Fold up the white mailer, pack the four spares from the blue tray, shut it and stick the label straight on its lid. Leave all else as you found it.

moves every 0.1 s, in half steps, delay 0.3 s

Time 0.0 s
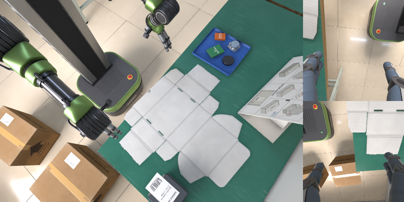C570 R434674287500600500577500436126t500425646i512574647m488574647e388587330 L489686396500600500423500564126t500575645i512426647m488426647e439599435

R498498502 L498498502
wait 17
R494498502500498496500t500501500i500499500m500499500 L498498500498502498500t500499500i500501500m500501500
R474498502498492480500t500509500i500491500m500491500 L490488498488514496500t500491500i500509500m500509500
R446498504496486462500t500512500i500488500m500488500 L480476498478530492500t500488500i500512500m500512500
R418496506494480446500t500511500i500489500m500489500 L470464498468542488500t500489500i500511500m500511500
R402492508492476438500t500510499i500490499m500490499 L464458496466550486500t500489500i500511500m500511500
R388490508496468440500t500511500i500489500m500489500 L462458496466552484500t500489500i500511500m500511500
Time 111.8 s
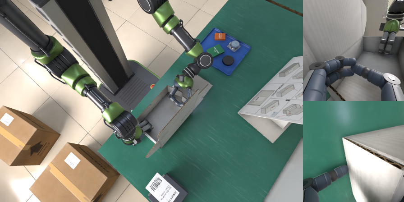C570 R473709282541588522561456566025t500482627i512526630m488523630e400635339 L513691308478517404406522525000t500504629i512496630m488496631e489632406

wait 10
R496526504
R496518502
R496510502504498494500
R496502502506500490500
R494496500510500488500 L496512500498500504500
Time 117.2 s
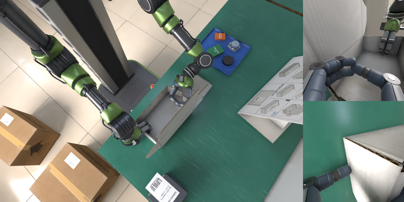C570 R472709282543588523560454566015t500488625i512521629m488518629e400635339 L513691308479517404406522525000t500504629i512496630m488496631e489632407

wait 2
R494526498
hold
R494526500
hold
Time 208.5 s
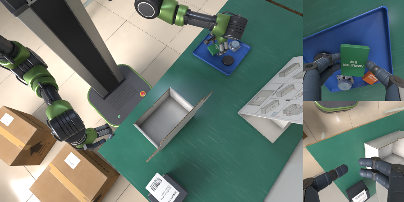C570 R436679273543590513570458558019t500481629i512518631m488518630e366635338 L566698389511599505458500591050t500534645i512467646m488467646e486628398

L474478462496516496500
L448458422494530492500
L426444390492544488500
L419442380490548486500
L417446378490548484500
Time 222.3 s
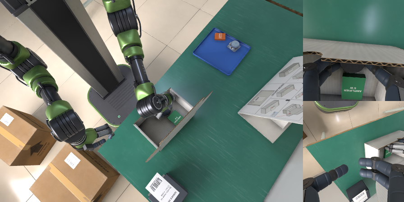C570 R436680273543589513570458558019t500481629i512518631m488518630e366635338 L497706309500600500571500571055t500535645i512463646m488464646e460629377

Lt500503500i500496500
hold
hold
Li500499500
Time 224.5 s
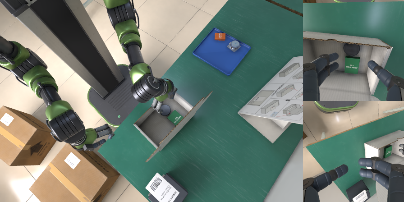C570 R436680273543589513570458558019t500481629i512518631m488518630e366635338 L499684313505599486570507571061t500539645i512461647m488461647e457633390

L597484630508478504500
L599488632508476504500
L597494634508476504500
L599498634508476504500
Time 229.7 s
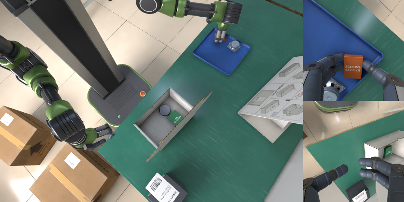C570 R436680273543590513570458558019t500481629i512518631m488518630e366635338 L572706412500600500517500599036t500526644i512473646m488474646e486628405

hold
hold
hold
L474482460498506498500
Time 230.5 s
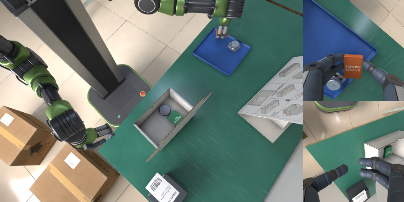C570 R437680273543590513570458558019t500481629i512518631m488518630e367635338 L572698411500600500517500599036t500526645i512473646m488474646e484629405

L415458370496518496500
L415462370496518498500
L417464370496518498500
L415466370496520498500
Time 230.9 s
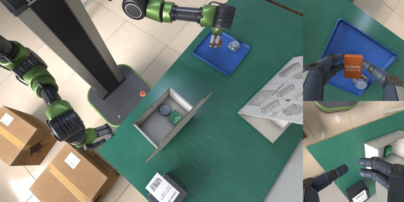C570 R436680273543590513570458558019t500481629i512518631m488518630e366635338 L559690391503600499526500596036t500526645i512473646m488474646e471633402

L415468368494520496500
L415472368494520496500
L415474368494518496500
L415478368490518496500
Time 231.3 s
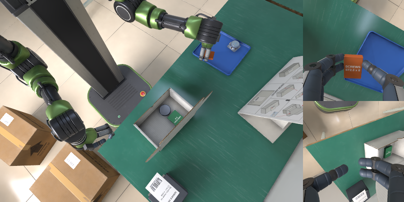C570 R436680273543590513570458558019t500481629i512518631m488518630e367635338 L546684369505600497536501593036t500526645i512473646m488474646e464634401

L415480368488518494500
L415482368486520494500
L415484368486520494500
L415486366488520494500
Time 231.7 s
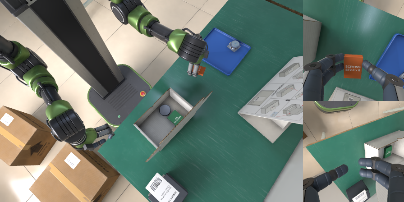C570 R436680273543590513570458558019t500481629i512518631m488518630e367635338 L532680347507600494546502589036t500526645i512473646m488474646e461634398

L415488366492518494500
L413492366496518496500
L415494366498518496500
L417502370502520498500
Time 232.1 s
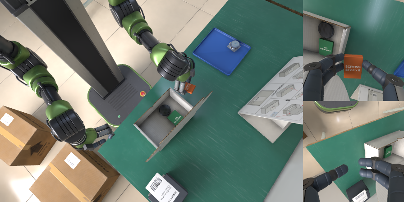C570 R436680273543590513570458558019t500481629i512518631m488518630e367635338 L518677325510598486556506583036t500526645i512473646m488474646e460633393

L421512376504520500500
L430534394508516502500
L444558416512512504500
L464590444512508504500
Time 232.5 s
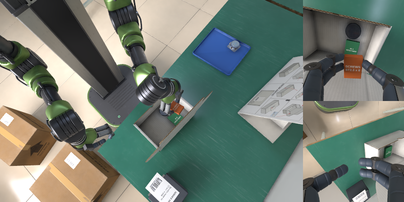C570 R436680273543590513570458558019t500481629i512518631m488518630e366635338 L505677302512598484564505576036t500526645i512473646m488474646e460630380

L480612468512504504500
L490608488
L496588498
L498562504
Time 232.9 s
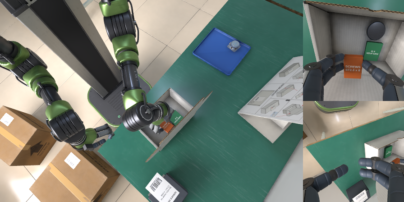C570 R436680273543589513570458558019t500481629i512518631m488518630e366635338 L495685286509599490570501571036t500526645i512473646m488474646e460623364

L498542504
L498528504
L500516502t500495499i500505499m500504499
L500508502t500498500i500502500m500501500
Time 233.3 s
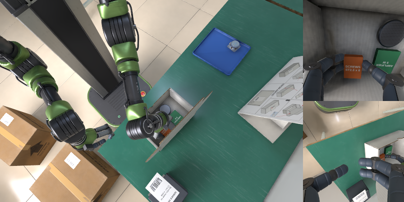C570 R436680273543589513570458558019t500481629i512518631m488518630e366635338 L494701284508599493571499571036t500526645i512473646m488474646e461618357

Lt500501500i500499500m500499500
Lt500502500i500498500m500498500
Lt500503500i500497500m500497500
L500498502t500504500i500496500m500496500
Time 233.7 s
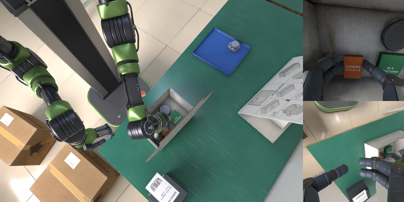C570 R436680273543589513570458558019t500481629i512518631m488518630e366635338 L493705285508599493571500571036t500526645i512473646m488474646e461617355

Lt500504500m500496500
Lt500504500
hold
Lm500499500
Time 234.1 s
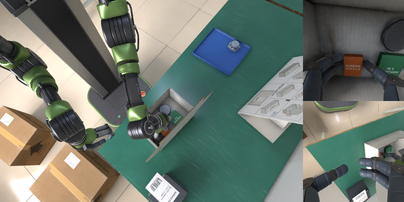C570 R436680273543589513570458558019t500481629i512518631m488518630e366635338 L493705285508599492571500571042t500530645i512470647m488471646e461617355

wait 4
L500500504
hold
hold
L502448504
L502398504
L510364512
L518368526t500504500i500496500m500496500
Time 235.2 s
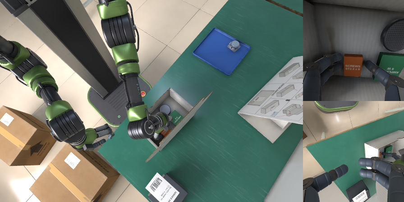C570 R436680273543589513570458558019t500481629i512518631m488518630e366635338 L493706285508599492571500571048t500533645i512468646m488468646e461617355

L538392548498500500500
L558416570496498500500
L580442592492498500500
L594460608
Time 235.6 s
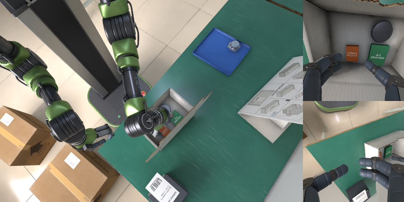C570 R436680273543589513570458558019t500481629i512518631m488518630e366635338 L495688286508599492571500571050t500534645i512467646m488467646e461622362

L602474616500496500500
L603480618506496502500
L603486618512496504500
L603490620512496504500
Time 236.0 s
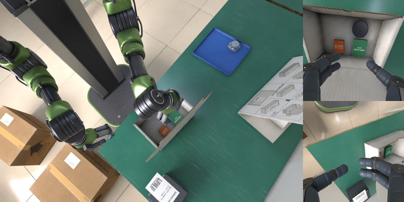C570 R436680273543589513570458558019t500481629i512518631m488518630e366635338 L506676299508599489570503571056t500537645i512464646m488464646e462628375

L603492618510496504500
L603494620
L603496620504498502500
L603500620504498502500
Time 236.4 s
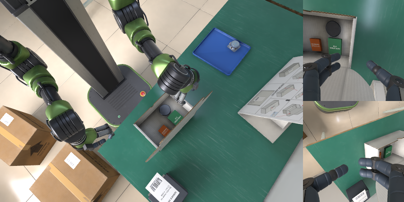C570 R436680273543589513570458558019t500481629i512518631m488518630e366635338 L523674318506600493569501573056t500537645i512464646m488464646e466630384

L603504620
L603504618504496500500
L603508618
L603510618502496500500
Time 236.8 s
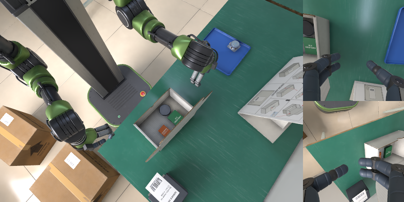C570 R436680273543589513570458558019t500481629i512518631m488518630e366635338 L540673338503600496568501574056t500537645i512464646m488464646e469632390

L603514618502496502500
L603514618
L603518618504498500500
L602522616504498500500
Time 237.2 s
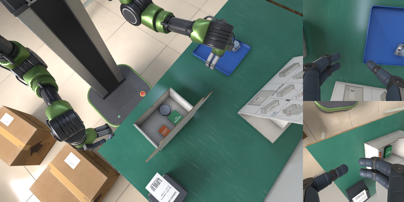C570 R436680273543589513570458558019t500481629i512518631m488518630e366635338 L557675358502600497566501575056t500537645i512464646m488464646e474631394

L598528612504496500500
L592536604
L576546588502498500500
L558552568502498500500
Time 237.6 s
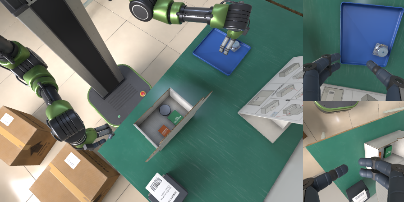C570 R436680273543589513570458558019t500481629i512518631m488518630e366635338 L575678377501600498565501576056t500537645i512464646m488464646e483629397

L534550540
L514542518
L502528504
hold
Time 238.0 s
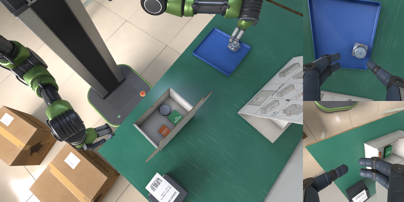C570 R437680273543590513570458558019t500481629i512518631m488518630e366635338 L588685393500600500564501577056t500537645i512464646m488464646e493625399

hold
hold
hold
hold
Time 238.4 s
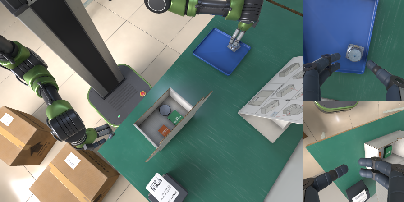C570 R437680273543590513570458558019t500481629i512518631m488518630e366635338 L590691395500600500564500577056t500537645i512464646m488464646e495624400

hold
L496498500
L496496498
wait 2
L498498500
hold
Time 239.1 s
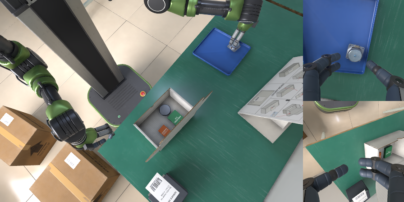C570 R437680273543590513570458558019t500481629i512518631m488518630e366635338 L590691395500600500564500577056t500537645i512464646m488464646e495624400

hold
L500524504t500498500i500501500m500501500
L502548506t500495500i500504500m500504500
L500562506t500499500i500501500m500501500
L500556504t500496500i500504500m500504500
L498542502t500500501i500501500m500501500
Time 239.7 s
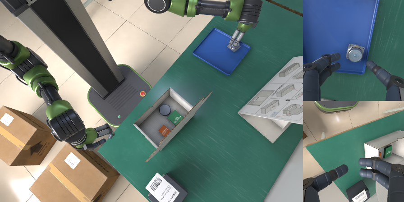C570 R436680273543590513570458558019t500481629i512518631m488518630e366635338 L590693395500600500564500577055t500536645i512464646m488464646e495624400

L498528500
Lt500501500
L496506500
hold
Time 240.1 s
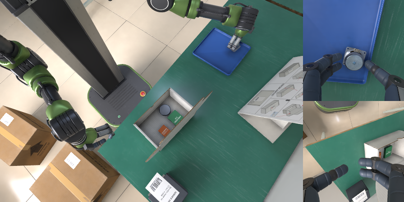C570 R437680273543590513570458558019t500481629i512518631m488518630e366635338 L591702396500600500564500577049t500533646i512467647m488467646e498622399

Lt500495500i500504500m500504500
Li500505500m500505500
L498498500t500495500i500505500
Lt500495500i500505500m500505500
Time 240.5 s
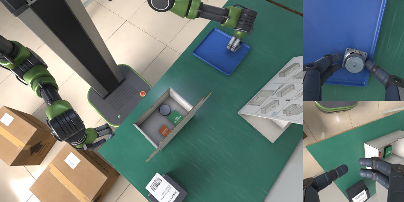C570 R436680273543590513570458558019t500481629i512518631m488518630e366635338 L591704396500600500564500577050t500534645i512467647m488467646e499622399

Lt500499500i500505500m500505500
Li500505500m500499500
Lt500497499i500501499m500502499
Lt500492498i500502499m500504499
Lt500490498i500504499m500506499
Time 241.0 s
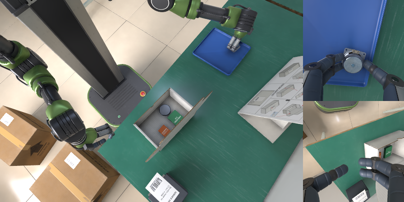C570 R436680273543590513570458558019t500481629i512518631m488518630e366635338 L591704396500600500564500577040t500530646i512473647m488472647e499622399

Lt500493498i500504499m500505499
Li500505499
L498490502m500506499
L500482502t500494499
L500462502
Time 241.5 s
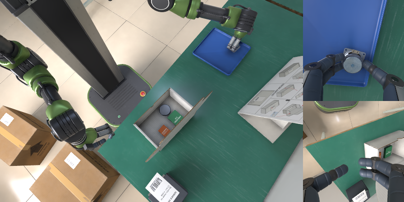C570 R437680273543590513570458558019t500481629i512518631m488518630e366635338 L591704396500600500564500577038t500528645i512473647m488472647e499622399

L500446500
L498450500t500493499
Lt500492498i500506498m500507498
Li500507498
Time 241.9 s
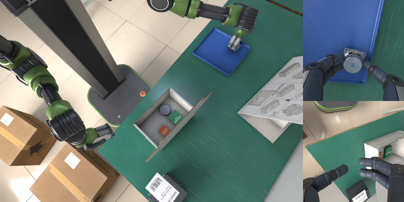C570 R437680273543590513570458558019t500481629i512518631m488518630e366635338 L591700396500600500564500577038t500528645i512473647m488472647e498622399

Lt500492498
Li500506499
hold
L478488482498502500500
L442472450494502500500
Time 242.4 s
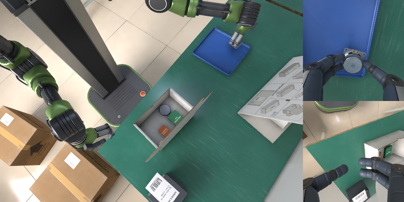C570 R436680273543590513570458558019t500481629i512518631m488518630e366635338 L591696396500600500564500577038t500528645i512474646m488472646e496623400

L406460420492502500500
L386452402490502502500
L380452395490502502500
L378454393488504502500
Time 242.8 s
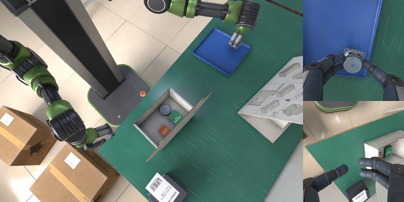C570 R437680273543590513570458558019t500481629i512518631m488518630e366635338 L588694393500600499564501577038t500528645i512473646m488472646e493625400

L378458393488504502500
L378462393488504504500
L378464391488502504500
L378468391488502504500
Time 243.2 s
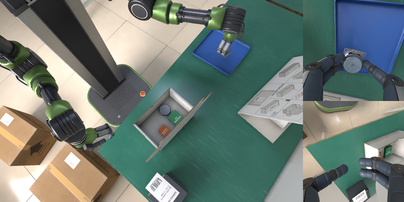C570 R436680273543590513570458558019t500481629i512518631m488518630e366635338 L570687376500600494565505576038t500528645i512473646m488472646e478631399

L376470391488502502500
L378472391488504502500
L376476391488504502500
L376478389488504504500
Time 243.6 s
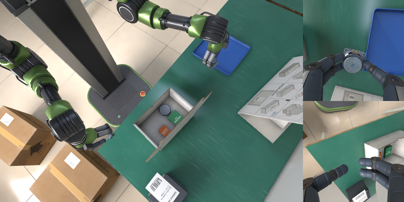C570 R436680273543590513570458558019t500481629i512518631m488518630e366635338 L550681358499599487566510574038t500528645i512473646m488472646e467633399

L376482389488504504500
L376484389488502504500
L376488389488502502500
L376490389488502502500
